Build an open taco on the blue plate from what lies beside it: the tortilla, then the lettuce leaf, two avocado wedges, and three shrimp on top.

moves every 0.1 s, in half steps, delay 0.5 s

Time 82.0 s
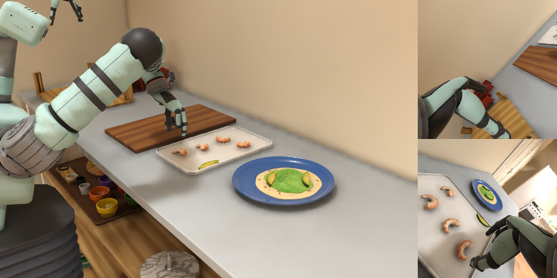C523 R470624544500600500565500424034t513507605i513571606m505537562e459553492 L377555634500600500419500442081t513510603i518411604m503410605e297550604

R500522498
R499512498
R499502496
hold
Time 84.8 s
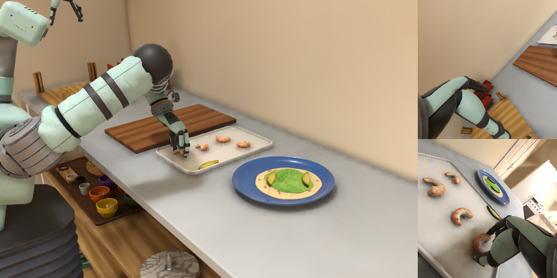C523 R471637545500600500562500421022t513516604i513566605m506537560e464563497 L377555634500600500419500442081t513510603i518411604m503410605e297550603

R585478433500482500500m500500498
R587488431500484498500
R585496431500482498500
R585498431499482498500t500511498m500501499
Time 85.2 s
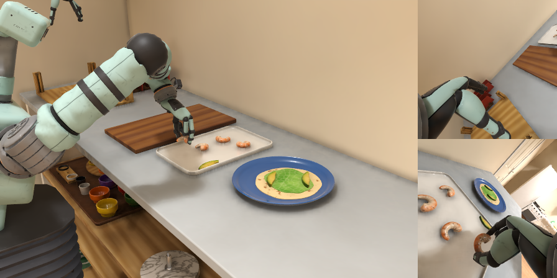C523 R477625541500600500567501426022t513516604i513565605m506537556e462556490 L376555634500600500419500442081t513510603i518411604m503410605e297550603

R585498431499482498500
R587498431500482498500
R587500431500482500500
R587500431500482498500
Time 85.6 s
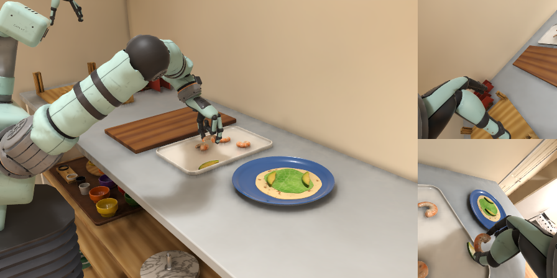C523 R496622527499600501577501436022t513516604i513565605m506537554e465554474 L377555634500600500419500442081t513510603i518411604m503410605e297551604

R585504433500482498500
R582514434499482498500
R570528443499482498500
R552540457500484498500
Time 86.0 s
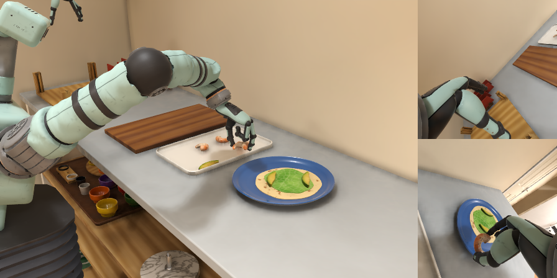C523 R516622513499600500585501447022t513516604i513565605m506538553e467557460 L377555634500600500419500442081t513510603i518411604m503410605e297551604

R532540473501488496500
R516532487
R505526495
R500524498
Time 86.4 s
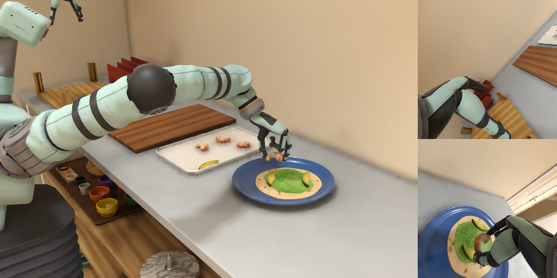C523 R535625500499600499591501459022t513517604i513565605m506538553e468563451 L377555634500600500419500442081t513510603i518411604m503410605e297551604

R498514500502500500500
hold
hold
hold
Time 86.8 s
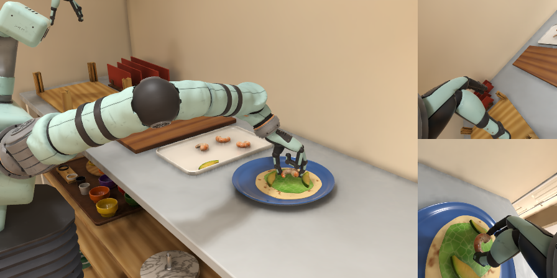C523 R542633495500600500594500466022t513517604i513565605m506538553e470569449 L377555634500600500419500442081t513510603i518411604m503410605e297551604

hold
hold
R498496501
hold
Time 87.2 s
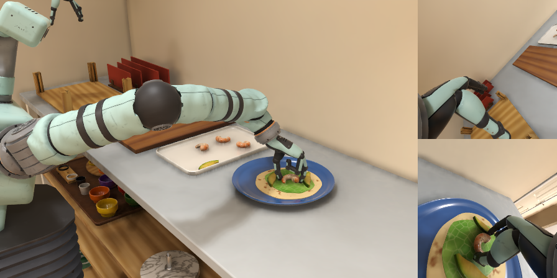C523 R542636495500600500594501466022t513517604i513565605m506538553e471571449 L377555634500600500419500442081t513510603i518411604m503410605e297550604

hold
hold
hold
Rt500506499i500495499
